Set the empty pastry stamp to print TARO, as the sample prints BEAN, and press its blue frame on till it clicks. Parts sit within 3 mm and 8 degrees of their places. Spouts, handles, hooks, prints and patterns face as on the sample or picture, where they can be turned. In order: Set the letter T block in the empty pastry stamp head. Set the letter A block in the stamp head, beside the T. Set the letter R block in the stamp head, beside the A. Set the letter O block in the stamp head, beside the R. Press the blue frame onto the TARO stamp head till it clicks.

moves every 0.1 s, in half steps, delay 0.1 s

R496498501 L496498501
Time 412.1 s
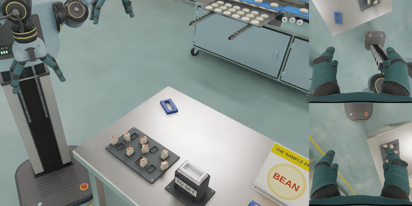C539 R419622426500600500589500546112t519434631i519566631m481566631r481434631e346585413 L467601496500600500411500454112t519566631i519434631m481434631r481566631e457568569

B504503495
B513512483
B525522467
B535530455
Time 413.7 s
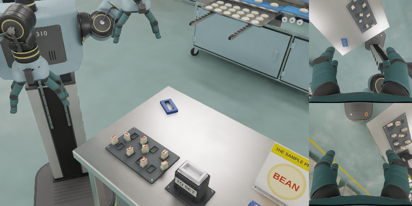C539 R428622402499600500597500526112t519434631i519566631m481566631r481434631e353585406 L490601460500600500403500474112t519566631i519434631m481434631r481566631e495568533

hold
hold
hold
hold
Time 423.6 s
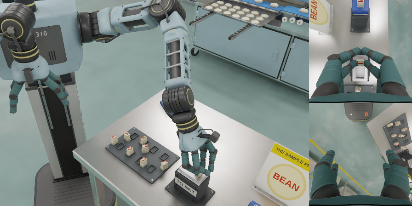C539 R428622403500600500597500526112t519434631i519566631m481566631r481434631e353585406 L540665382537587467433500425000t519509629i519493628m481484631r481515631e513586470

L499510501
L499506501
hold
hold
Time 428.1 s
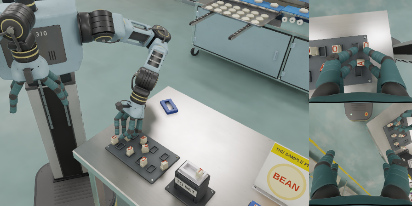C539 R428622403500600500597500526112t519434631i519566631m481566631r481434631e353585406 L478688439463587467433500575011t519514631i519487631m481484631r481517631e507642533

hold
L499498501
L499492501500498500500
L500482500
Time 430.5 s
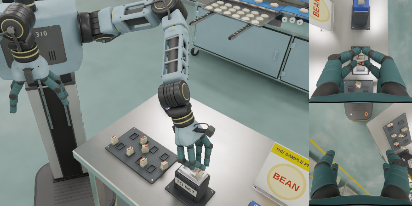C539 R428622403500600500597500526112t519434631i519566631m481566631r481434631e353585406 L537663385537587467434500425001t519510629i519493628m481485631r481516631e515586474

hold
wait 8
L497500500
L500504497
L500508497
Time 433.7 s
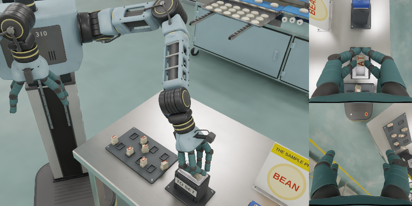C539 R428622403500600500597500526112t519434631i519566631m481566631r481434631e353585406 L538668384537587467434500425001t519511629i519493628m481485631r481516631e515589472

Li500490502m500497500r500503500
Lm500497501
Lt500504500i500494500m500495500r500504500
L497496503i500496500m500496500
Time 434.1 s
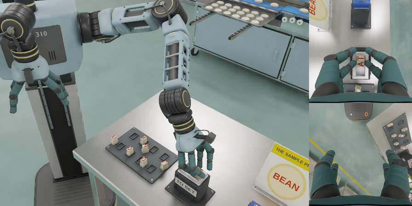C539 R428622403500600500597500526112t519434631i519566631m481566631r481434631e353585406 L538668384537587467434500425019t519518631i519483631m481482631r481518631e515589472

L497490503
L496484504499496501500m500499500
L494478508497490506500
L491472517495480513500
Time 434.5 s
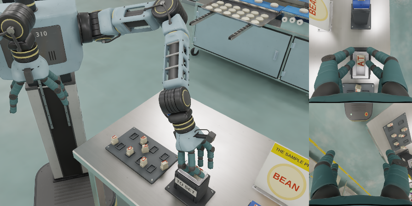C539 R428622403500600500597500526112t519434631i519566631m481566631r481434631e353585406 L538667384537587467434500425026t519521631i519479631m481478631r481521631e515589473

L486472526496468520500
L478478539494450529500
L473486551494434538500
L466492563495416545500
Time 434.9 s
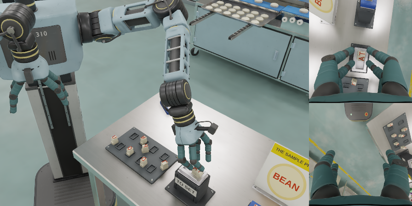C539 R428622403500600500597500526112t519434631i519566631m481566631r481434631e353585406 L536663387533590471447492415026t519521631i519479631m481478631r481521631e516587476

L458500573498402548500
L452502581502390550500e513508532
L446504584506382548500
L441504586511378544500
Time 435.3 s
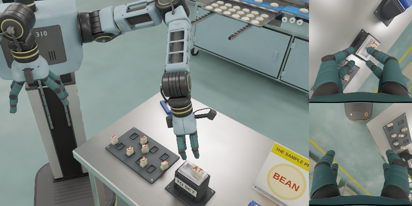C539 R428622403500600500597500526112t519434631i519566631m481566631r481434631e353585406 L532663397523595480490482402026t519521631i519479631m481478631r481521631e518587482

L438504586516374542500
L432506586522374537500
L431510584527374532500
L428520581533374527500e505508514
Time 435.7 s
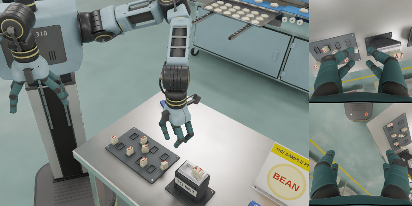C539 R428622403500600500597500526112t519434631i519566631m481566631r481434631e353585406 L522664411506600495558493419026t519521631i519479631m481478631r481521631e519588488

L428530579539374522500e504510507
L427538574544374516500e502506496
L427544569549378512500e499502487
L430546563552384507500e497500479
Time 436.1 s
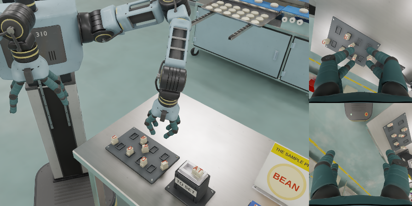C539 R428622403500600500597500526112t519434631i519566631m481566631r481434631e353585406 L509668425487598513598515486026t519521631i519479631m481478631r481521631e520589491

L435548556552394504500e496502471
L445548547548410500500e496504469
L454548539544424498500
L465542529534444499500
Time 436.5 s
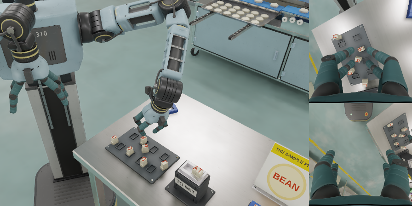C539 R428622403500600500597500526112t519434631i519566631m481566631r481434631e353585406 L498676435471592527586513549026t519521631i519479631m481478631r481521631e520589487

L475536520526460498500
L485524513516476499500
L491514508509486498500
L494506505
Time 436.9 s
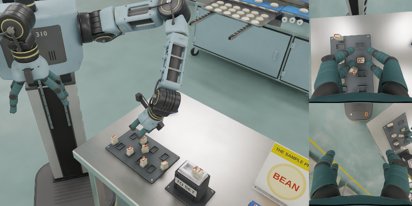C539 R428622403500600500597500526112t519434631i519566631m481566631r481434631e353585406 L494682438464587533571502570026t519521631i519479631m481478631r481521631e519590483

hold
hold
hold
L499506501
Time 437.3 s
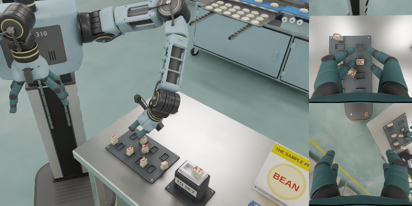C539 R428622403500600500597500526112t519434631i519566631m481566631r481434631e353585406 L493683439464587534568500573026t519521631i519479631m481478631r481521631e519590482

L497516500
L497522500501500501500
L497524500t500496500i500505500m500505500r500495500
L499520501i500509500m500510500r500491500
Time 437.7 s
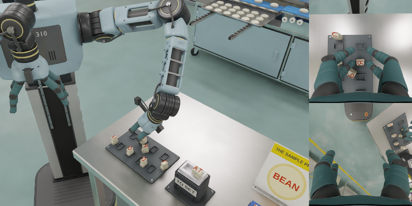C539 R428622403500600500597500526112t519434631i519566631m481566631r481434631e353585406 L493686439463586534568500573026t519521631i519479631m481478631r481521631e519591481

L499514501t500496500i500504500m500505500r500496500
Lt500496500i500504500m500505500r500496500
Lt500496500i500503500m500499500r500501500
Lt500496500
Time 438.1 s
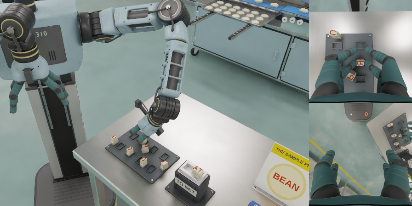C539 R428622403500600500597500526112t519434631i519566631m481566631r481434631e353585406 L493688439463586534568500573015t519516631i519485631m481484631r481517631e519592479

Lt500499499i500503499m500505498r500495498
Lt500497498i500506497m500511496r500490496
Lt500497498i500507497m500511496r500489496
Lr500490497
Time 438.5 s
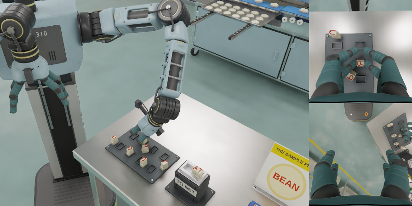C539 R428622403500600500597500526112t519434631i519566631m481566631r481434631e353585406 L493689439463586534568500573006t519512629i519490629m481485631r481516630e519592479

L497496503499498499500i500503499
L497492503
L499482501497500500500
L500472500497504500500
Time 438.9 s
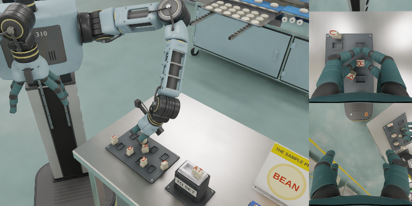C539 R428622403500600500597500526112t519434631i519566631m481566631r481434631e353585406 L493688439463587534568500574001t519511629i519493628m481485631r481515631e519592480

L503458497493512501500
L507448493486522502500
L518440487476538503500
L527438479467554503500
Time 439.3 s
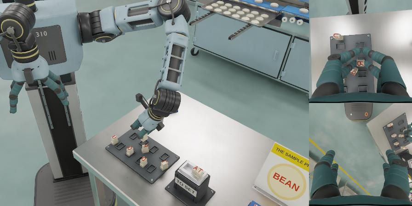C539 R428622403500600500597500526112t519434631i519566631m481566631r481434631e353585406 L494682438465588532573505568001t519511629i519494628m481485631r481515631e519590483

L537436469457574501500
L546438461453590499500e505500533
L555438453451606496500
L561440445449616492500
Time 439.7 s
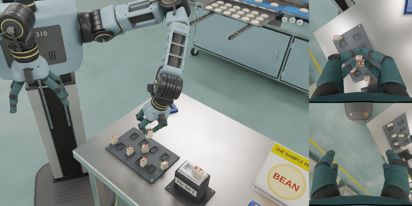C539 R428622403500600500597500526112t519434631i519566631m481566631r481434631e353585406 L500673433474593524592516537001t519511629i519494628m481485631r481515631e520589490

L564448439453624486500
L564456434456628481500
L564466428462630475500
L563476424467630470500
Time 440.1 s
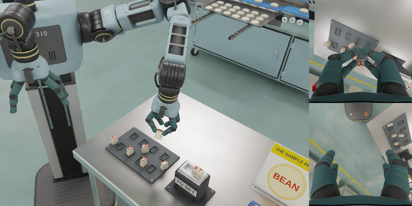C539 R428622403500600500597500526112t519434631i519566631m481566631r481434631e353585406 L512664422493599507591510459001t519510629i519494628m481485631r481515631e520588492

L562486422473630465500e496498474
L558492421479630459500e496500471
L554492419485630454500
L549492417491628451500
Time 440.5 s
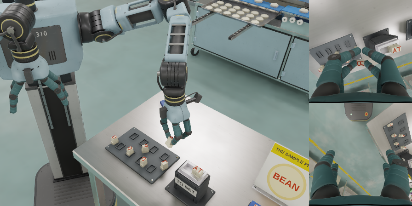C539 R428622403500600500597500526112t519434631i519566631m481566631r481434631e353585406 L523661409511599491539487409001t519510629i519494628m481485631r481515631e519588489

L541492420497622446500
L535494425501612445500
L527500435503598449500
L524504446505582455500
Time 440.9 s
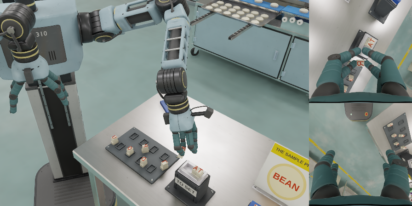C539 R428622403500600500597500526112t519434631i519566631m481566631r481434631e353585406 L531660395528593476469485406001t519510629i519494628m481485631r481515631e518586483

L516510461505562463500
L511510471504544472500
L504510483502528482500
L500508492
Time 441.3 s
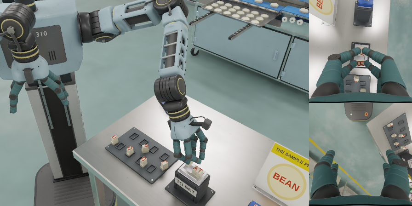C539 R428622403500600500597500526112t519434631i519566631m481566631r481434631e353585406 L534662388536588468438497422001t519510629i519494628m481485631r481515631e516585478

L497504497
L497502500500502497500
hold
hold
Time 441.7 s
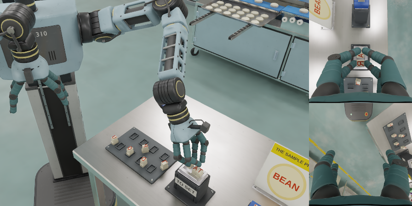C539 R428622403500600500597500526112t519434631i519566631m481566631r481434631e353585406 L535662387537587467434500425001t519510629i519494628m481485631r481515631e516586477

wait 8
L499498501
L500502500
L501508499
L500510497
L499512499e502512493
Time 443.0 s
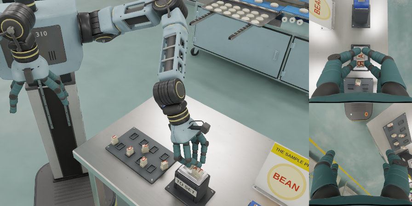C539 R428622403500600500597500526112t519434631i519566631m481566631r481434631e353585406 L535663387538586467434500425001t519510629i519494628m481485631r481515631e515586476

L499512499
L500512500
L501512501
L500512500
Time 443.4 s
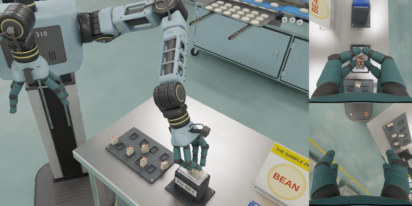C539 R428622403500600500597500526112t519434631i519566631m481566631r481434631e353585406 L535666386538586467434500425001t519510629i519494628m481485631r481515631e516587475

L499510501
hold
hold
L499500501
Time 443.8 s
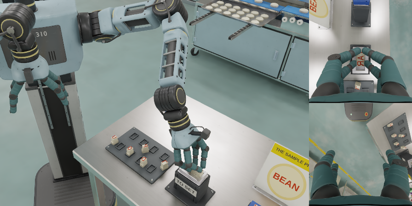C539 R428622403500600500597500526112t519434631i519566631m481566631r481434631e353585406 L535667386538586467434500425001t519510629i519494628m481485631r481515631e516588475

hold
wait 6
Lt500501500i500498500m500508497r500492497
Lt500504501i500494502m500503499r500497499
Lt500507502i500489503m500498500r500502500
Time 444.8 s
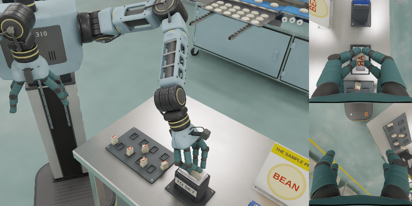C539 R428622403500600500597500526112t519434631i519566631m481566631r481434631e353585406 L536668386538586467434500425001t519511629i519493628m481485631r481515631e516588475

Lt500507502i500489503m500497500r500503500
Lm500497500
Lr500502500
L497494503t500504500i500496500m500496500r500504500
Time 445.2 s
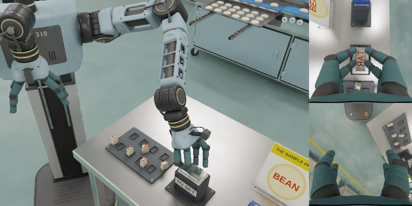C539 R428622403500600500597500526112t519434631i519566631m481566631r481434631e353585406 L536668386538586467434500425017t519517631i519484630m481482631r481518631e516588475

L496486504
L484476512i500497500
L468466524
L438468545
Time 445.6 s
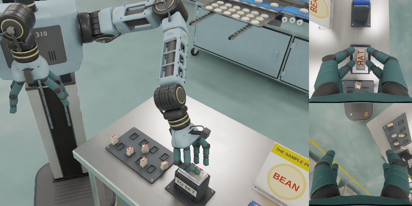C539 R428622403500600500597500526112t519434631i519566631m481566631r481434631e353585406 L535666387538586467434500425026t519521631i519479631m481479631r481521631e516587475

L407480568500502500500
L381504586
L365534598e510500534
L358558602501500501500e508510512
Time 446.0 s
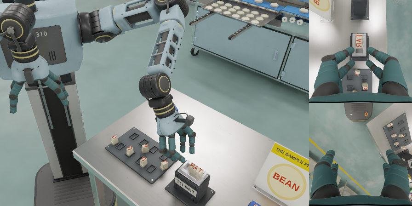C539 R428622403500600500597500526112t519434631i519566631m481566631r481434631e353585406 L523663395538586466433500425027t519522631i519478631m481478631r481522631e517584483

L356572603
L362578601
L374578593
L400566574
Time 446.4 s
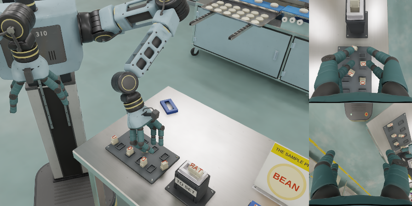C539 R428622403500600500597500526112t519434631i519566631m481566631r481434631e353585406 L500673411538586466433500425027t519522631i519478631m481478631r481522631e518586483

L431548552
L459528529
L481514515501502501500
hold
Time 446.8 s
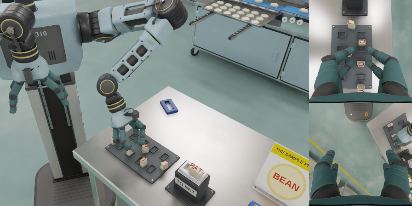C539 R427622403500600500597500526112t519434631i519566631m481566631r481434631e353585406 L487682421538586466433500425027t519522631i519478631m481478631r481522631e516587475

hold
hold
hold
L497506500
L496514498
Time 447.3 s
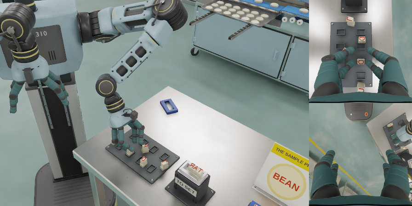C539 R428622403500600500597500526112t519434631i519566631m481566631r481434631e353585406 L487683422537587466433500426027t519522631i519478631m481478631r481522631e515588474

L496522498501498501500
L497526500t500495500i500505500m500505500r500495500
L497522500t500499500i500502500m500502500r500498500
L497514503t500496499i500507498m500507498r500493498
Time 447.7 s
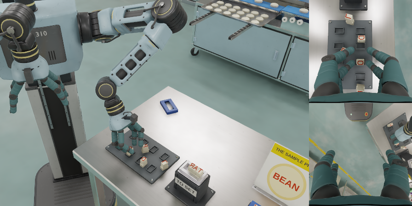C539 R428622403500600500597500526112t519434631i519566631m481566631r481434631e353585406 L486686421537587467433500425025t519521631i519479631m481479631r481521631e515589472

Lt500496500i500504500m500504500r500496500
L497502503
Lt500497501i500502501m500498501r500502501
Lt500496501i500503501
